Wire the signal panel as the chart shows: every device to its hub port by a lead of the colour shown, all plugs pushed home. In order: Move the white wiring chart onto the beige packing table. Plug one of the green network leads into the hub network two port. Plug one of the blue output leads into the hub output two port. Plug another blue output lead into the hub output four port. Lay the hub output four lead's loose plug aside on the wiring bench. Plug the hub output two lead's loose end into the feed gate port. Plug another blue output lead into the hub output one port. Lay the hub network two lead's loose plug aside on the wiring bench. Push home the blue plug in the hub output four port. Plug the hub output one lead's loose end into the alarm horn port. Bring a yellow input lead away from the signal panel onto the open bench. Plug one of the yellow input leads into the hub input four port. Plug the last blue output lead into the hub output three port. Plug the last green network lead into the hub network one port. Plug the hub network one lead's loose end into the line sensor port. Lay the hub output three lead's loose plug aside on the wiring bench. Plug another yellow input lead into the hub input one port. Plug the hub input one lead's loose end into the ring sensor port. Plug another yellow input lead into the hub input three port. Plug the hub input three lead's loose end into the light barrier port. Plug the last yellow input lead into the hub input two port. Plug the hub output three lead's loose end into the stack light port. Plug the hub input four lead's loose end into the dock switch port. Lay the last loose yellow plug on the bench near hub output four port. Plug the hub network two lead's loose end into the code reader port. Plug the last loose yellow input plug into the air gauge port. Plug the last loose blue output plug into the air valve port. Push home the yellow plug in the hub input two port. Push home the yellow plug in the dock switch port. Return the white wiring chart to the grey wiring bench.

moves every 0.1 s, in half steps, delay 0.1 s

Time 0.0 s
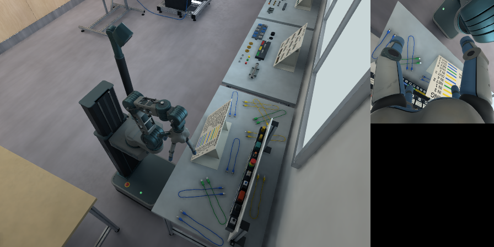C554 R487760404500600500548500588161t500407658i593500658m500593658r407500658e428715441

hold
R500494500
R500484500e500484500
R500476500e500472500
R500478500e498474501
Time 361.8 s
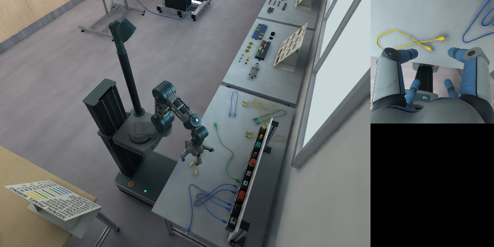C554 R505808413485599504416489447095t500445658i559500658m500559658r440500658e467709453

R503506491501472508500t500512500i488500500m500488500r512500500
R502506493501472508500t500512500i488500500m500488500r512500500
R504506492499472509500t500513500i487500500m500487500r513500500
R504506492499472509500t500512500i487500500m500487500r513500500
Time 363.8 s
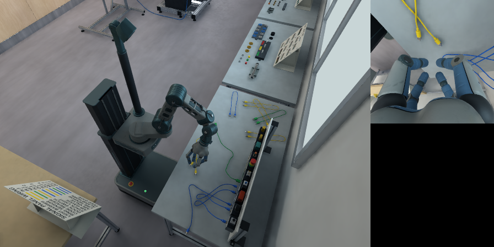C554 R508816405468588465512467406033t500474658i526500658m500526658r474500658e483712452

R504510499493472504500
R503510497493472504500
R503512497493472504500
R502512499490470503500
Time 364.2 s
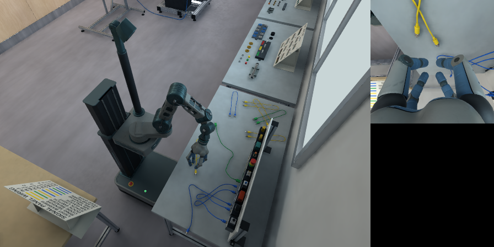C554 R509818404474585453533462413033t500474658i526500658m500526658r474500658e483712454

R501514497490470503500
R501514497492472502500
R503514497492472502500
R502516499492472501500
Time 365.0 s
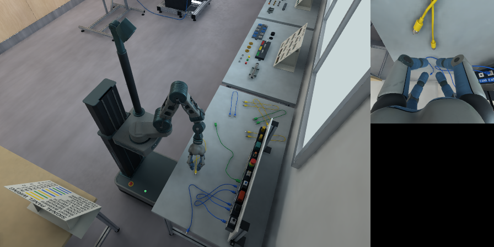C554 R511825402494577437565455439033t500474658i526500658m500526658r474500658e486714458

R501522497
hold
hold
hold
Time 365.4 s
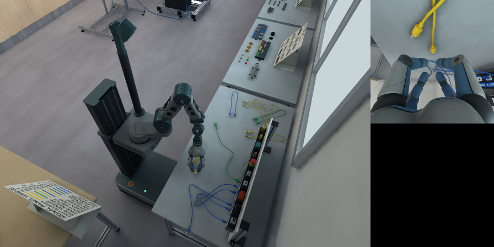C554 R511829402495577436567455441033t500474658i526500658m500526658r474500658e491716457

hold
R500522494499498498500
R500542487499496498500
R502546487
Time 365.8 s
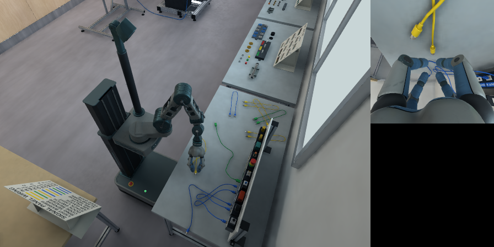C554 R511831401496577436567454441033t500474658i526500658m500526658r474500658e492717457

R501534491500498500500
R499522498
R502512499
R510506499500496500500
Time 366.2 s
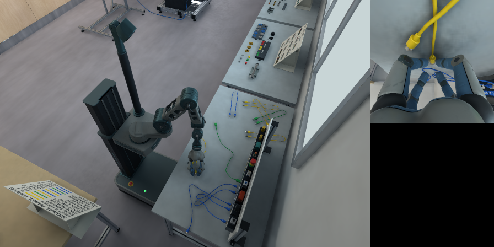C554 R511839399497577436568454442033t500474658i526500658m500526658r474500658e500722455

R516502499500492500500
R523500501500490500500
R527500500500490500500
R527500500500490500500
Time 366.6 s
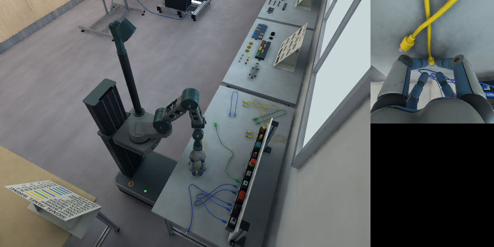C554 R514839399500576436570454446033t500474657i525500658m500526658r474500658e501723454

R526500502500488500500
R528500501499488498500
R526500502499490498500
R521500501500492500500
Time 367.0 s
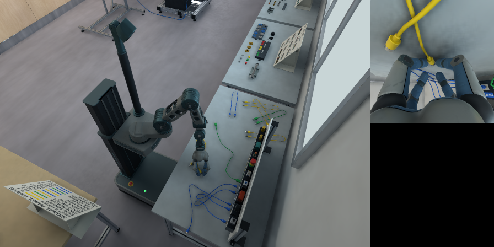C554 R521839400505576436575454452033t500474657i525500658m500526658r474500658e502724455

R518500503500492500500
R509498501
R500494500
R494480502
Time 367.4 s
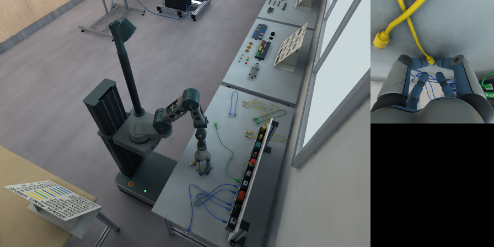C554 R524839400508576436577454455033t500474657i526500658m500526658r474500658e502724455

R494464508496502499500
R494456515494502500500
R495456516491500499500
R497472509
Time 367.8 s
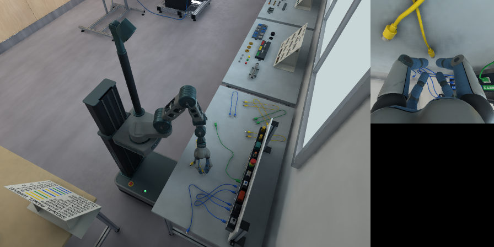C554 R523833402508575434576453456033t500474658i526500658m500526658r474500658e497720457

hold
hold
hold
R499514503489490499500
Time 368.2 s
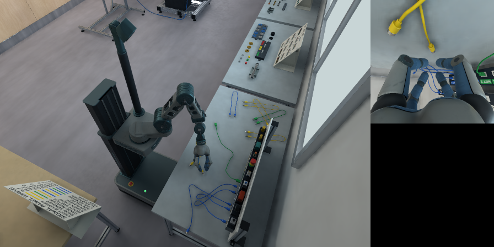C554 R523829403509573432576451458033t500474658i526500658m500526658r474500658e494718460

R497528503480480498500
R497532503475476495500
R497530503477478495500
R497530503484484497500e550568530
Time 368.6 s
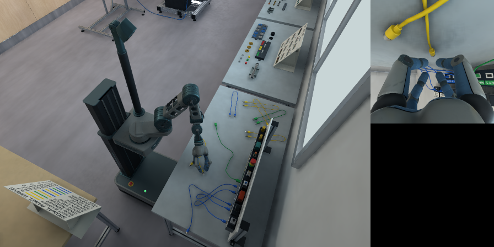C554 R523833403518564426579446472033t500474658i526500658m500526658r474500658e504726465

R497528503e527550512
R496520501497498499500e514528504
R499512498t500505500i495500500m500494500r506500500e506514500
R500508500e502508499
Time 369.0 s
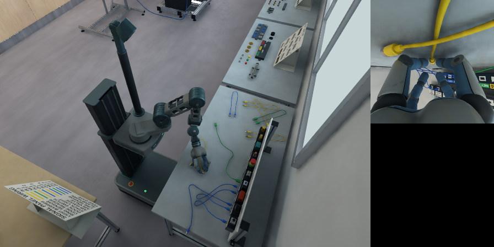C554 R522839403524559423580443482033t500474658i526500658m500526658r474500658e512737469

R499506504t500505500i495500500m500494500r506500500e501508502
R499506503t500505500i495500500m500495500r506500500e499504503
R499506503t500502499i496500498m500496498r504500498
Rt500504497i493500496m500493496r507500496
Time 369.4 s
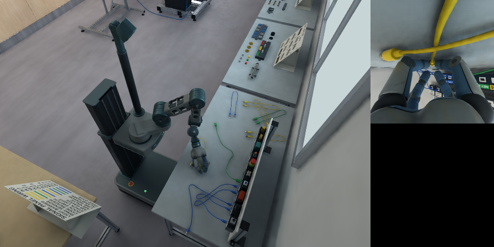C554 R522840404525558423580443482021t500480658i520500658m500519658r480500658e512738469

hold
R498504501t500503498i494500497m500497498
Rr501500499
hold
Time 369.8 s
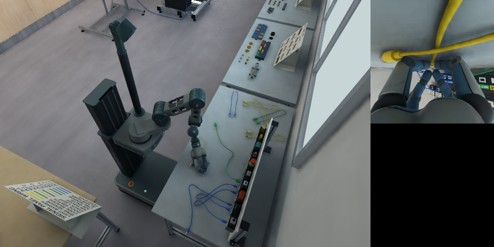C554 R522840404525558423580443482014t500481656i519500656m500513654r486500654e512738469

hold
R498498501
R498492501
R503478501t500502499i496500498m500501500r499500500e479474501
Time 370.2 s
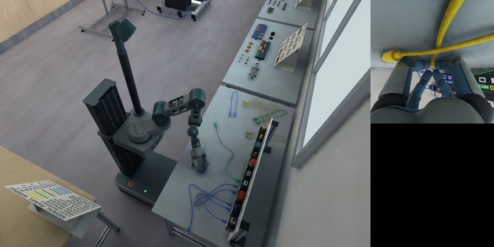C554 R522840404525559423580443482014t500480656i519500657m500513654r487500654e512738469

R508466504500496500500t500501500i498500499m500503501r497500501e463460502
R521452508497488497500e455456504
R535444510492478494500e456460506
R549448507489472491500r499500501e463474504
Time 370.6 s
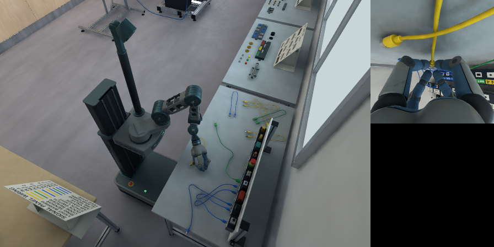C554 R524833405528558423580442486017t500480657i520500657m500515655r485500655e505731470

R558456504488468489500e474484492
R565466498490466489500e483490480
R564470490490466489500e488492468
R563474481488466489500e494496449
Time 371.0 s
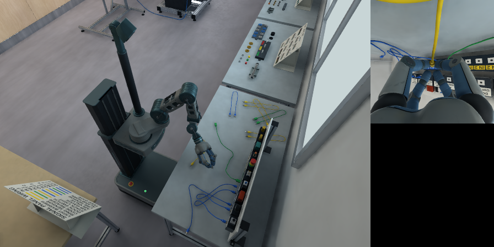C554 R537823406549549428577436508017t500480657i520500657m500516655r484500655e499727469

R562476471488464489500t500503499i496500498m500499500r501500499e502494430
R562478459490464489500i495500498m500498500r502500499
R560484447490464489500t500504499i494500498m500497499r503500499
R560492438490466489500
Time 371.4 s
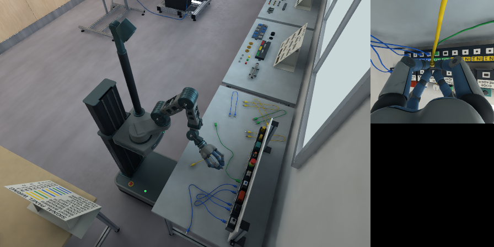C554 R551818401569539439567433532016t500480657i520500657m500515655r484500655e499725456

R559498435491468490500i493500497
R553512443493474492500
R543524457496482495500
R534530476
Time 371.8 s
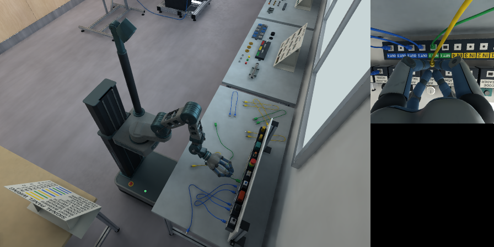C554 R564817388583530452553432550014t500480657i519500657m500513654r486500654e503728431

R524530490
R512522498
R504510499500498500500i495500498m500501500r499500500
Rt500502499i497500499m500503501r497500501
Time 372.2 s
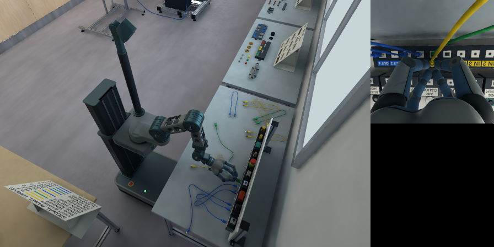C554 R570822385585529455551432552014t500480657i519500657m500513654r487500654e506734425

R498500501
R501500502
R504504501500498500500t500502499
R508510499500496500500t500501499i497500498
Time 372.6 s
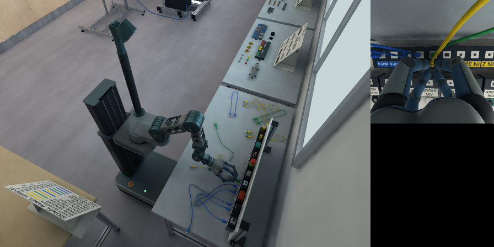C554 R570822385585528456550432553017t500480657i520500657m500516655r484500655e506734425

R508510499500496500500t500501500i499500500
R506506500t500499500i501500500
Rm500501500
R502502499
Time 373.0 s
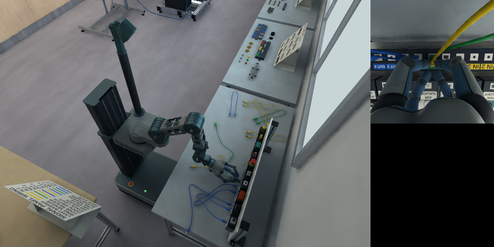C554 R572824385586528457549432554018t500479657i521500657m500516655r484500655e507736423

R501504497
R501506497
hold
hold
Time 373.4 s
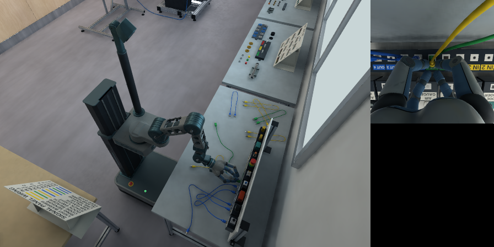C554 R572825384586528457549432554019t500479657i521500657m500517655r484500655e507737423

hold
hold
hold
hold
hold
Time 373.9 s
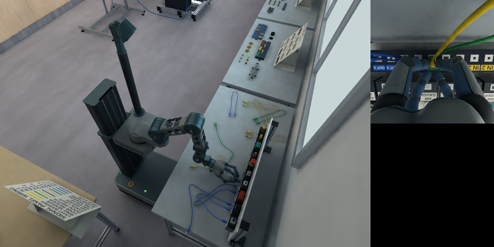C554 R572825384586528457549432554019t500479657i521500657m500517655r484500655e507737423

hold
Rt500499500i501500500m500504502r496500502
Rt500501500i498500499m500502501r498500501
Rt500504498i493500497m500497499r503500499
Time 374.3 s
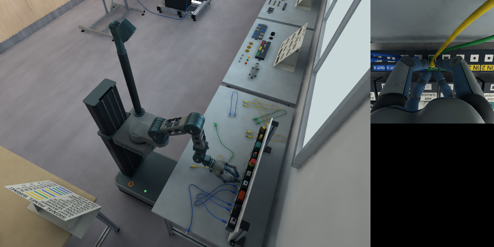C554 R572825384586528457549432554020t500479657i521500657m500517655r483500656e507737423

Rt500506498i490500496m500493497r507500497
hold
Ri493500497
hold
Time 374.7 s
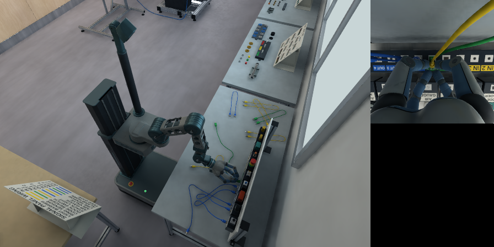C554 R572825384586528457549432554015t500480657i519500656m500513654r487500654e507737423

R498496501
R493488504
R490480514502500506500
R490472527506498513500
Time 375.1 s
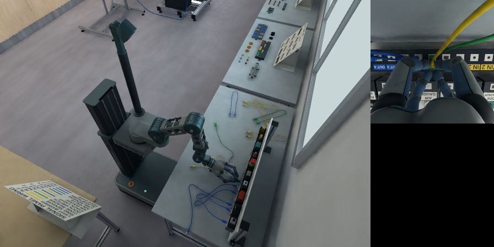C554 R571824385586528457549432554014t500480657i520500656m500513654r488500654e506736423

R499478542511498522500
R512494557514498529500
R525512563515498533500
R534522560515498533500
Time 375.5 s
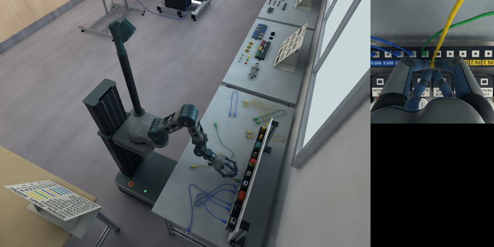C554 R571821393581543461558436550014t500480657i519500656m500513654r488500654e498725430

R537526543513498527500
R537526522510498518500
R525518506506498511500
R511508501
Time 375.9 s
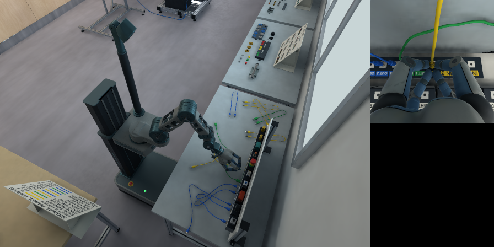C554 R578826403572561467569444545014t500480657i519500656m500513654r488500654e498724434

R502500499
hold
hold
hold
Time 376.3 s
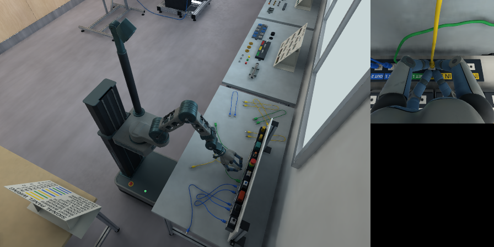C554 R580827403571563467570445545014t500480657i519500656m500513654r488500654e499725434

R503502497t500508496i489499495m500495498r505500498
R506504494t500517491i475499486m500482489r518500489
R508504493500502500500t500526483i462499473m500470477r530500476
R507502496t500528481i460499469m500469474r531500473
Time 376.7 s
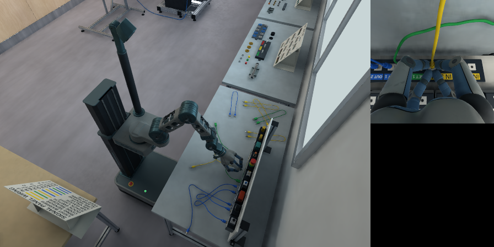C554 R581828402571563467570445545011t500481656i519500656m500510653r490500653e499725433

Rr530500475
R502500499t500526483
hold
hold
R503500501
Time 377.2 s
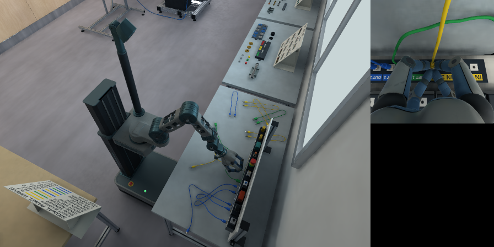C554 R582828401570563467570445545008t500482655i518500656m500509652r492500652e500726433

R506500500
R508500498
R509500495
R508498493
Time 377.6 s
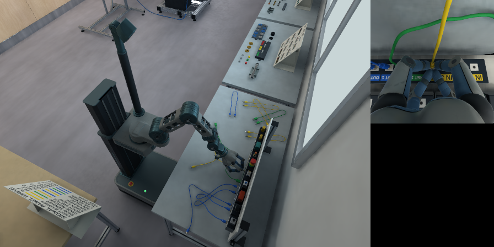C554 R583828401570563467571445545008t500482655i518500656m500509652r492500652e500726433

R512496492
R516496491
R519494487
R521494487
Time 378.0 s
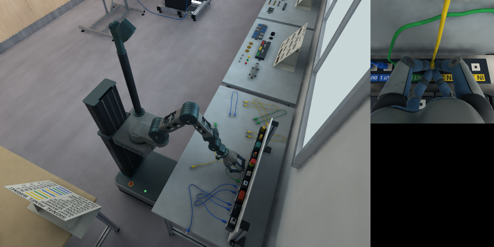C554 R584828401570564467571446545008t500482655i518500656m500509652r492500652e501727432

R522494484
R517496488
hold
hold
R510496492t500514493i478500487m500484489r516500489
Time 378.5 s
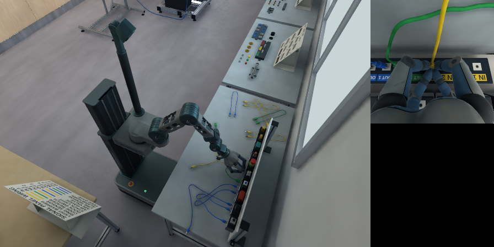C554 R585828400569565468571446545007t500482655i518500656m500508651r492500652e501727432

R505498496t500499500i499500500m500499500r499500500
R502500499t500498500i502500500m500502500r498500500
R500500500t500497500i503500500m500504500r497500500
Rm500503500
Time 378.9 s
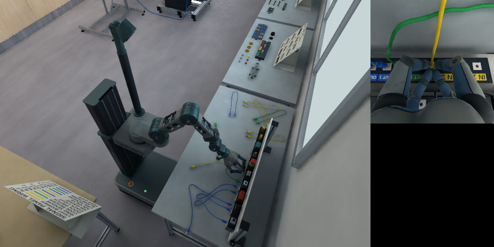C554 R585828400570563467571445545012t500479656i520500657m500510652r490500652e501727432

R500500500r498500500
R498500501i500500499
R496500501
R490498503t500500499
R484498507
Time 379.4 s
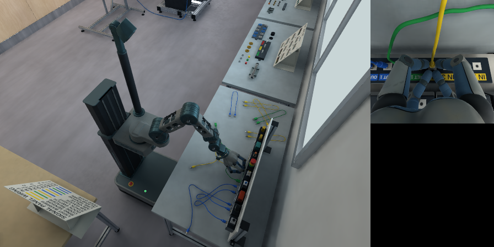C554 R585828400570563467570445545016t500478656i522500656m500513652r488500652e501727432

R478494511
R471488514t500501501m500503501r497500501
R461480517t500499502i502500501m500508503r492500503
R451472522503504501500t500497502i503500501m500510504r490500504
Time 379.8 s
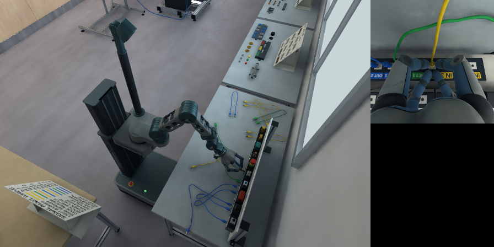C554 R580826402570563467570445545016t500478655i522500656m500513652r487500652e498724434

R440464528506510506500m500509504r491500504
R431454533509518514500t500497501i502500501m500506503r493500503
R430446531512524517500m500504502e419452549
R433442532513526519500i501500501
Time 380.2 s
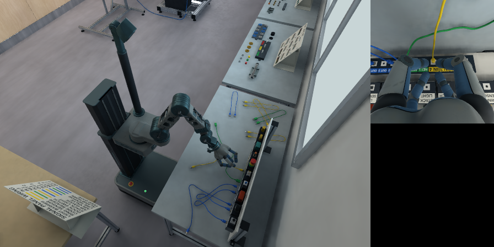C554 R567819408565567465576446538029t500475657i525500657m500523656r477500656e486715440

R437440531513526519500
R437438527514526518500
R437436527514526518500
R438434529513526519500
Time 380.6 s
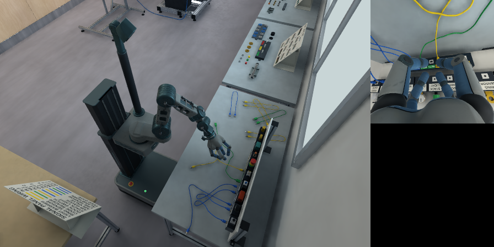C554 R553806414549578462587454518032t500474657i526500658m500525657r475500657e468708448

R436434529511522515500
R438434529508518512500
R441440526505510509500
R451450524
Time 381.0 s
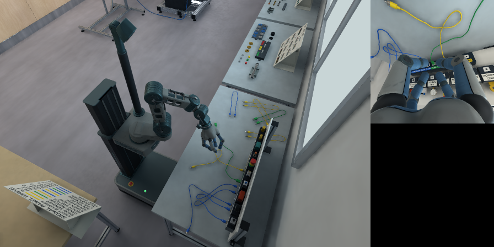C554 R539792420535585461593462500032t500474657i526500658m500525657r475500657e452708452

R471472514
R491490505501502502500
hold
hold
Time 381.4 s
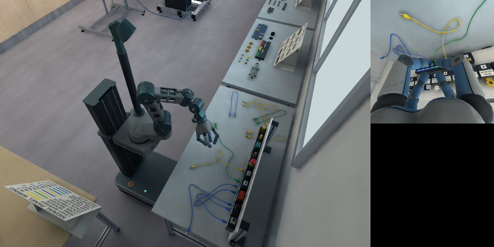C554 R532786424533586462593464498032t500474657i526500658m500525657r475500657e444709453

hold
B500500504
R500500500 B500500512
B500500521
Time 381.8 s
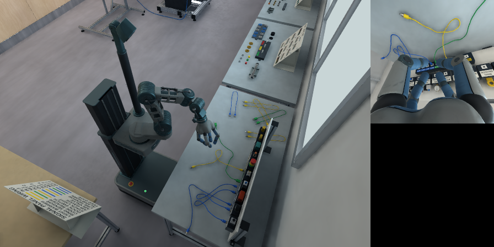C554 R532786424532587462593464498032t500474657i526500658m500525657r475500657e444709453

B500500529
R501500502 B500500536
B500500543
B500500550
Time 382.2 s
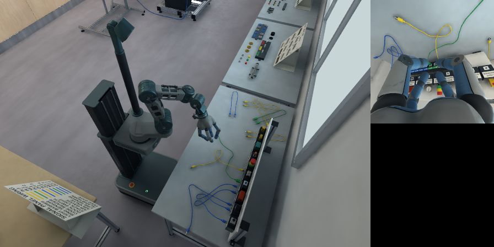C554 R535786435535587465593464506032t500474657i526500658m500525657r475500657e445709456

B500500556
B500500562
R500500502 B500500566
B500500571
